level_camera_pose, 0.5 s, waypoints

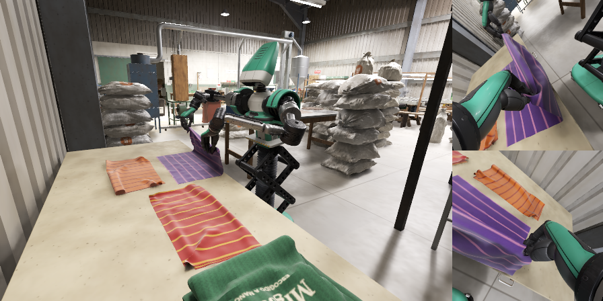R -237 280 1383, 6 100 -5, -84 2 -54, 0, tips 12 47 122, 22 49 125, 2 47 126, -12 47 122, -28 49 109. L -63 328 1076, 0 100 6, 46 5 -88, 0, tips 10 -48 122, 21 -50 125, 4 -54 127, -12 -47 122, -27 -49 110. Base. Camera 1268, 0 29 96, 100 -1 0
R441570596506600495416502446000t500500500i500500500m500500500r500500500l500500500 L484582519500600506546505412000t500500500i500500500m500500500r500500500l500500500 B500500500

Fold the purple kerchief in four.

R432577591508600497416505446000t508533480i497478489m503488493r500501500 L478586515503600507547505412000t511467481i497521489m501514492
